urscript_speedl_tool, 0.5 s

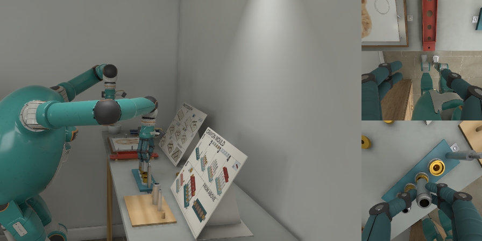R -131 465 1499, -3 100 -3, -40 -4 -91, 13, tips 0 -15 144, 12 14 145, -12 16 146. L -351 354 1825, 0 100 -1, 21 -1 -98, 70, tips 0 44 146, 12 -43 147, -12 -43 147. Camera 1392, 1 19 98, 100 -4 0

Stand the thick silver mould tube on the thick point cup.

speedl(in_tool([0.001, 0.001, 0.021, 0.00, 0.00, 0.00]), a=5) # right
rq_move(255) # right
set_thumb([0.000, 0.000, 0.000]) # right
set_index([0.000, 0.000, 0.000]) # right
set_middle([0.000, 0.000, 0.000]) # right
speedl(in_tool([0.000, 0.000, 0.000, 0.00, 0.00, 0.00]), a=5) # left
rq_move(114) # left
set_thumb([0.000, 0.000, 0.000]) # left
set_index([0.000, 0.000, 0.000]) # left
set_middle([0.000, 0.000, 0.000]) # left
